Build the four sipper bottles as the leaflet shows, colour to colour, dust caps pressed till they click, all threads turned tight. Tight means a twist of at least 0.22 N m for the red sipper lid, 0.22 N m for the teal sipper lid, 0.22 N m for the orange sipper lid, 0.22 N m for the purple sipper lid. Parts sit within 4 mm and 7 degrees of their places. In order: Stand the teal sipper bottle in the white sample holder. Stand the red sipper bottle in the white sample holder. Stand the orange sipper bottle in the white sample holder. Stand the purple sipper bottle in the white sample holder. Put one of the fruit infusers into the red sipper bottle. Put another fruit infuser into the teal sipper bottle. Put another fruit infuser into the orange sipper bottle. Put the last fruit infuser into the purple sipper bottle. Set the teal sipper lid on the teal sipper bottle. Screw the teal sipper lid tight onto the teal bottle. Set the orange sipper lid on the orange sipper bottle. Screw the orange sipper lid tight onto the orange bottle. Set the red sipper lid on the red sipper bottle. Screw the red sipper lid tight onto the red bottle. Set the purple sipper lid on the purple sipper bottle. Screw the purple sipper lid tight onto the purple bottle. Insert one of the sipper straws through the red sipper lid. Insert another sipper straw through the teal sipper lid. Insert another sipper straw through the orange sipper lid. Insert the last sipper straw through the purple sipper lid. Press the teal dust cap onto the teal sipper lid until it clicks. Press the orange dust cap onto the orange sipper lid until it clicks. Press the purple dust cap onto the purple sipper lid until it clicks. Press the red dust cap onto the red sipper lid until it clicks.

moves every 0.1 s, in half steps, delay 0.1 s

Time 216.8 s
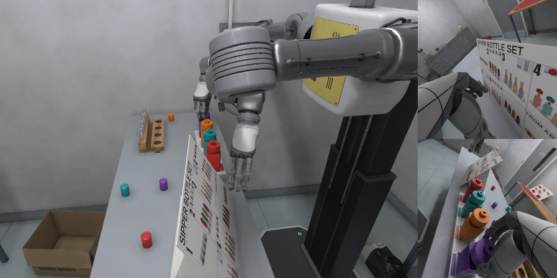C531 R497638540502600501447502415043t514521634i526580635m507580635r489543565e579558607 L522622408500600500521500598104t509510633i525388635m506387635r489387631e516531362

R504498497501546504500t502532491r500501497
R504498497501540504500t502532491r500501498
R504498497500538502500t502531491
R502498498502538502500t502531491r500502499
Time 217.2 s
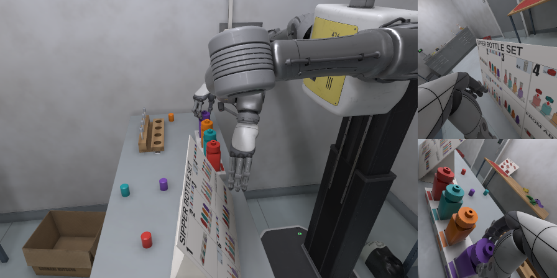C531 R497637540500600500420500439043t514521634i526580635m507580635r489545561e589571604 L522622408500600500521500598104t509510633i525388635m506387635r489387631e516531362

R502498500502538502500t502532491
R502498498502538500500t502532491
R502498498502538500500t502531491
R502498498502538502500t502531491
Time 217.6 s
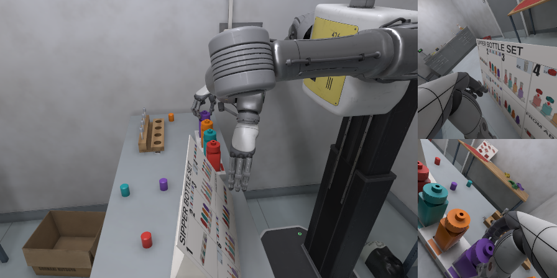C531 R497638540501600500407501464043t514521634i526580635m507580635r489547560e594585598 L522622408500600500521500598104t509510633i525388635m506387635r489387631e516531362

R504498499502538502500t502532491
R504498497500538500500t502532491
R502498498500536500500t502531491
R502498498502536500500t502531491
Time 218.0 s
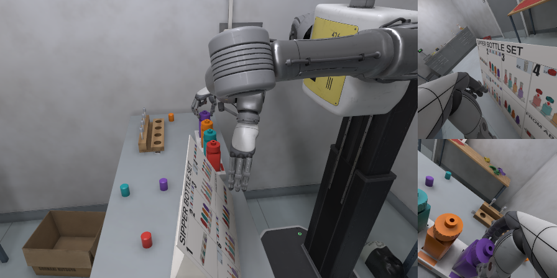C531 R497638540500600499400500492043t514521634i526580635m507580635r489547560e596596590 L522622408500600500521500598104t509510633i525388635m506387635r489387631e516531362

R502498498502538500500t502531491
R504498497502538500500t502532491
R504498497502538500500t502532491
R502498498502538500500t502531491i497483496
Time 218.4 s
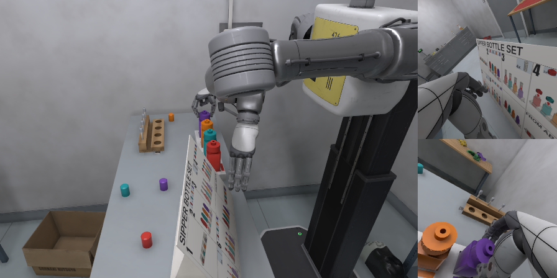C531 R497638540500600500402500520043t514521634i527580635m507580635r489547560e595606582 L522622408500600500521500598104t509510633i525388635m506387635r489387631e516531363

R502498498502536500500t502531491
R504498497500492500500t502531491
Rt502532491
Rt502531491
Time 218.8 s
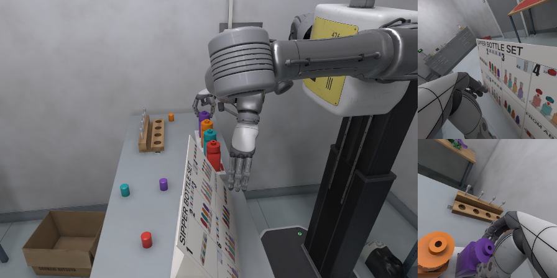C531 R497638540500600500404500527043t514521634i527580635m507579635r489547560e595607581 L522622408500600500521500598104t509510633i525388635m506387635r489387631e516531363

Rt502531491
Rt502531491
R502498498500504500500t502531491
R502498500500518500500t502531491
